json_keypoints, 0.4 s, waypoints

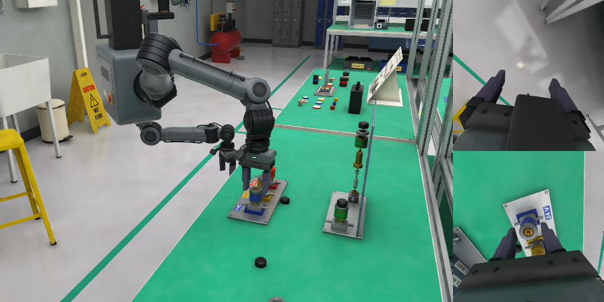R 178 -688 888, 0 0 -100, -59 81 0, 50. L 461 41 564, 0 0 -100, 0 -100 0, 94. Base. Camera -407 -1630 1468, 42 82 -39, 89 -46 0
{"right": {"points": [178.6, -688.3, 1007.9, 199.1, -716.5, 887.8, 157.5, -659.8, 887.9]}, "left": {"points": [461.4, 40.7, 684.3, 461.4, -16.3, 564.3, 461.4, 97.7, 564.3]}, "base": [0.0, 0.0, 0.000]}

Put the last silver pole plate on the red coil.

{"right": {"points": [177.3, -690.0, 1019.9, 198.3, -718.3, 899.9, 156.5, -661.6, 899.8]}, "left": {"points": [460.6, 40.9, 684.6, 460.6, -16.1, 564.6, 460.7, 97.9, 564.6]}, "base": [0.4, 0.5, 0.000]}
